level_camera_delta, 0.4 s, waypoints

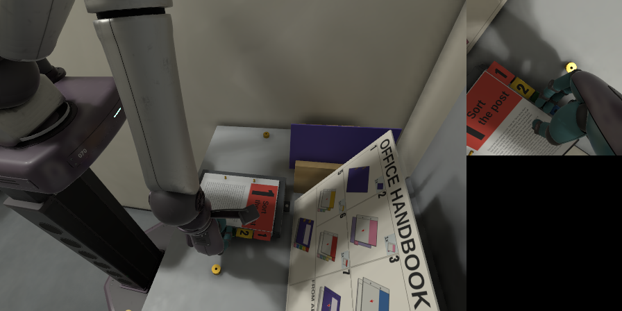R -89 520 282, 15 65 74, -11 76 -65, 17, tips 15 31 124, 24 64 125, 6 63 126, -10 40 62, -21 39 57. Base. Camera 586, -10 72 68, 99 13 0

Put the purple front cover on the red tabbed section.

R501489500499500501499t500500500i500499500m500500500r500500502l500500501
